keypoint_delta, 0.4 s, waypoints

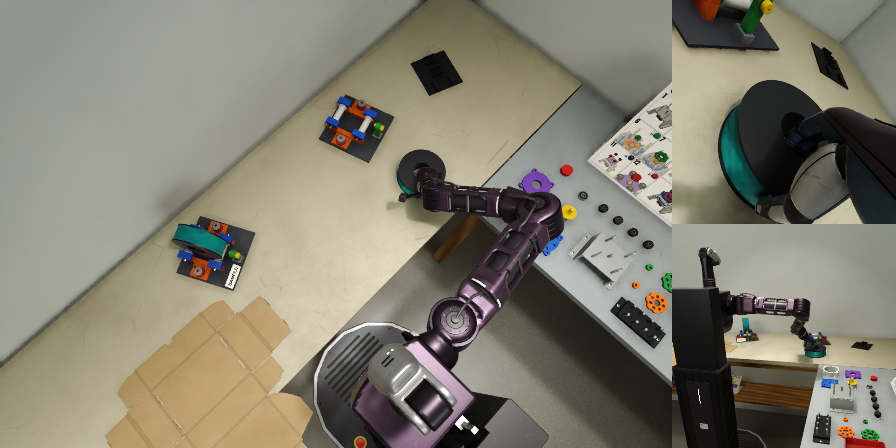R 240 1271 503, 1 100 -1, 11 0 99, 39, tips 12 13 104, 20 64 105, 6 65 105, -8 34 51, -17 33 46. Base. Camera 1305, -1 96 29, 100 1 0

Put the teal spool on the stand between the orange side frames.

R498477503503499514499499484t503534489i499482496m499483495r500500498l500500498 B500500500
